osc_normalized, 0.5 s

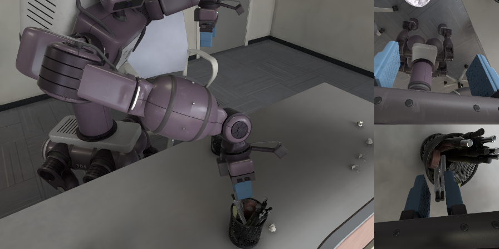R 727 -492 135, 26 -22 -94, 25 -93 29, 23. L 565 -19 345, 0 0 -100, 0 -100 0, 94. Camera 687 -953 662, -17 79 -59, 98 20 0

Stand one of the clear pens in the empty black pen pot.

[-0.001, -0.002, 0.004, 0.000, 0.000, 0.000, 0.97, 0.000, 0.000, 0.000, 0.000, 0.000, 0.000, -1.00]
